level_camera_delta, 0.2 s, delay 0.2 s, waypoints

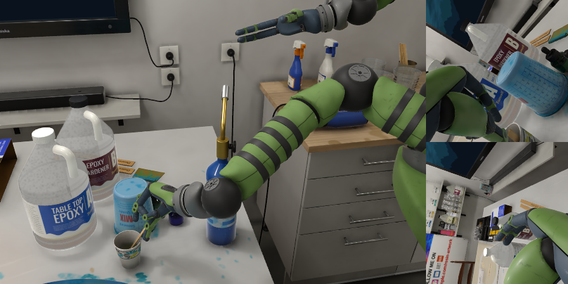R 110 218 885, -76 -1 -65, -59 43 68, 118, tips 15 -28 141, 23 110 144, 6 110 144. L -159 611 668, -56 83 0, 56 37 -74, 17, tips 16 -18 147, 15 -68 144, 6 -32 79. Camera 722, 0 50 86, 100 0 0

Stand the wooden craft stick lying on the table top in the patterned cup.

R500500500500500500500 L517440490500500500502t499504499i500501500m501499501
